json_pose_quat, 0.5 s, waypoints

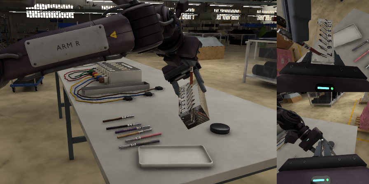R 542 -97 254, 70 53 -48, 59 -81 -4, 7. L 561 -86 156, 5 -73 -68, -72 45 -53, 60. Camera 211 -708 349, 27 93 -26, 96 -28 0
{"right": {"position": [0.542, -0.097, 0.254], "rotation": [0.173, -0.821, -0.257, -0.479], "gripper": 0.007}, "left": {"position": [0.561, -0.086, 0.156], "rotation": [0.134, 0.366, -0.841, 0.375], "gripper": 0.060}}

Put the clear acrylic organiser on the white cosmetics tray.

{"right": {"position": [0.543, -0.096, 0.248], "gripper": 0.000}, "left": {"position": [0.561, -0.086, 0.157], "rotation": [0.137, 0.366, -0.839, 0.379], "gripper": 0.050}}
